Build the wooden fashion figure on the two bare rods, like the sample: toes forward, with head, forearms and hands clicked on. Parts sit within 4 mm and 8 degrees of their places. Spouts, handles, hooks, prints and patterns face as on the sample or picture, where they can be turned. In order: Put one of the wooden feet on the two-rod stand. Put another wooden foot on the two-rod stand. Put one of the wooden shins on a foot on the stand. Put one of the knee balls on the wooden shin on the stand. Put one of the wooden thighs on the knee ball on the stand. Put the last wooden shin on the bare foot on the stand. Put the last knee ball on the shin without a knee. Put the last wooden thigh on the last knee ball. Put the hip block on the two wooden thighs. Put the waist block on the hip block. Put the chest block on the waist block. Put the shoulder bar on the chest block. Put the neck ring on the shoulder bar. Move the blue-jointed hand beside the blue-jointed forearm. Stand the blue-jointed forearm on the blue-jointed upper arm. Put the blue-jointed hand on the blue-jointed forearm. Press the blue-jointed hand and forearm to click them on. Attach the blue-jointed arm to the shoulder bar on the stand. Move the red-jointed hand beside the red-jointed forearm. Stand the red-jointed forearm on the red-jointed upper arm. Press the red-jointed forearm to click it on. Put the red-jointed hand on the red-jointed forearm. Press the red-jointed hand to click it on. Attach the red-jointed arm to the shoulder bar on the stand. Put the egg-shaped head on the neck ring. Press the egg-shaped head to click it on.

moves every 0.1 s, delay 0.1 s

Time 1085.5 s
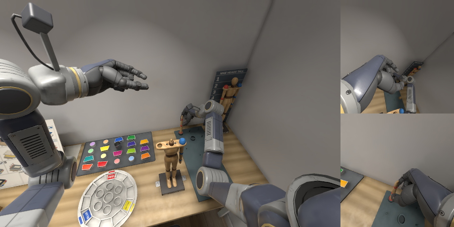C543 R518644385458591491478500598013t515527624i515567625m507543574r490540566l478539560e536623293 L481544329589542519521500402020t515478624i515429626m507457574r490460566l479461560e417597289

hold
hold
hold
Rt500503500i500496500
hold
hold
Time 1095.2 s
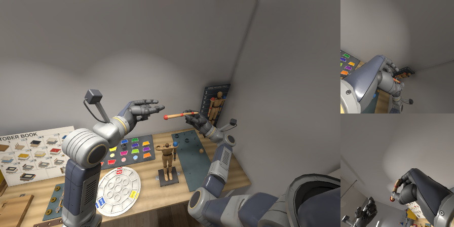C543 R518602358419445479474502597002t516534624i516558625m507545563r490543555l478542551e529630276 L489573338590508544544470415023t515479624i515427626m507457574r490460566l479461560e434629261

R498485488495500518500 L505518503497494492500
R498486488495500518500 L503511501498496495500
R498486488496499517500 L501506500
R498487490497499516500 L500502499500500499500
R498490492497500512500 L500500499
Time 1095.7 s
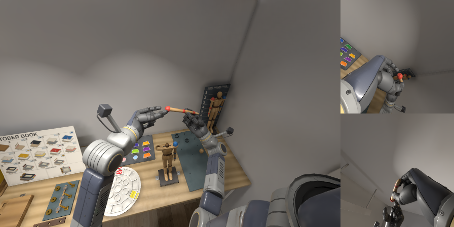C543 R518594352441420484473501596002t516534623i516558625m507545563r490543555l478542551e528633262 L491580340586501550547462420023t515479624i515427626m507457574r490460566l479461560e439633251

R499493494498500507500
R500496496499500504500
hold
L500499499
hold
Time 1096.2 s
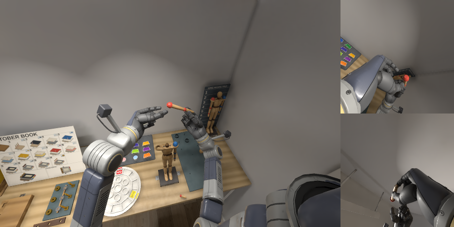C543 R518591351450414487473501596002t516534623i516558625m507545563r490543555l478542551e529634256 L491580340586501550547462420023t515479624i515427626m507457574r490460566l479461560e439633251

hold
hold
hold
hold
R499500497
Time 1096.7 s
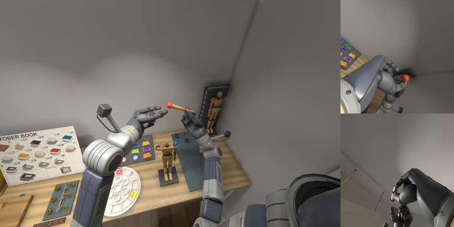C543 R518591351450415487473501596002t516534623i516558625m507545563r490543555l478542551e529634256 L491580340586501550547462420023t515479624i515427626m507457574r490460566l479461560e439633251

hold
hold
hold
hold
hold
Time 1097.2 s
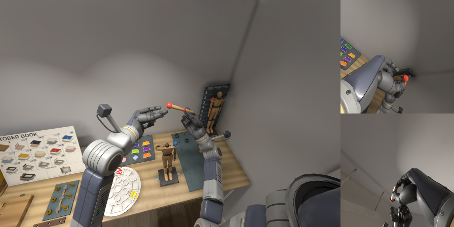C543 R518591351450415487473501596002t516534623i516558625m507545563r490543555l478542551e529634256 L491580340586501550547462420023t515479624i515427626m507457574r490460566l479461560e439633251

hold
hold
hold
hold
hold
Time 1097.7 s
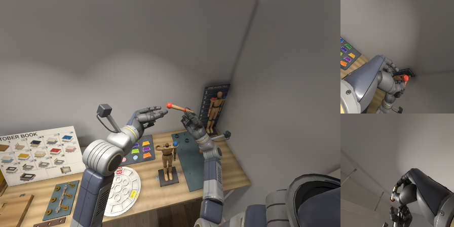C543 R518591351450415487473501596002t516534623i516558625m507545563r490543555l478542551e529634256 L491580340586501550547462420023t515479624i515427626m507457574r490460566l479461560e439633251

hold
hold
hold
hold
hold
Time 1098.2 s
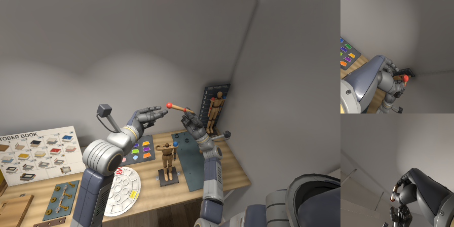C543 R518591351450415487473501596002t516534623i516558625m507545563r490543555l478542551e529634256 L491580340586501550547462420023t515479624i515427626m507457574r490460566l479461560e439633251

hold
hold
hold
hold
hold
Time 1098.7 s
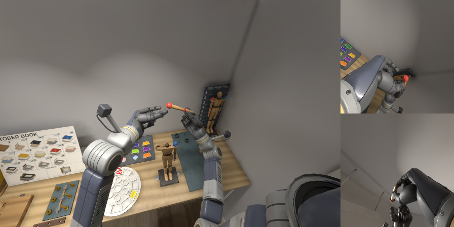C543 R518591351450415487473501596002t516534623i516558625m507545563r490543555l478542551e529634256 L491580340586501550547462420023t515479624i515427626m507457574r490460566l479461560e439633251

hold
hold
hold
hold
hold
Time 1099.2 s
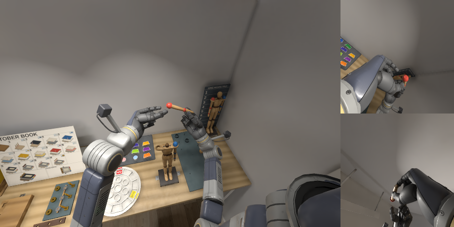C543 R518591351450415487473501596002t516534623i516558625m507545563r490543555l478542551e529634256 L491580340586501550547462420023t515479624i515427626m507457574r490460566l479461560e439633251

hold
hold
hold
hold
hold
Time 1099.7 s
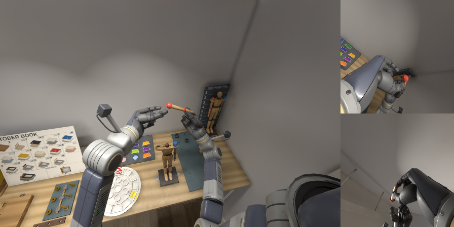C543 R518591351450415487473501596002t516534623i516558625m507545563r490543555l478542551e529634256 L491580340586501550547462420023t515479624i515427626m507457574r490460566l479461560e439633251

hold
hold
L505501501501499499500
L511503503502498498500
L518502507502498498500
